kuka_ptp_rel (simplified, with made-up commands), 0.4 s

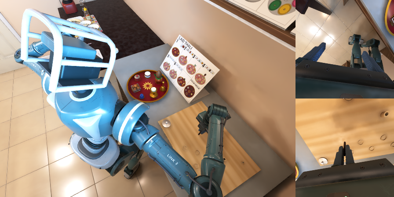R joints 88 108 -87 121 91 -90 44, 268 -485 129, 0 0 -100, -53 -85 0, 7. L joints 109 91 -78 139 -66 109 -128, 247 329 238, 0 0 -100, 0 -100 0, 110. Torso joints 335. Base. Camera -119 -392 848, 48 31 -82, 52 -85 -1

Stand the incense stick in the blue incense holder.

R: PTP_REL {A1 -1.36, A2 -11.87, A3 3.31, A4 8.63, A5 0.96, A6 -1.36, A7 20.54}
R: GRIP(0.0)
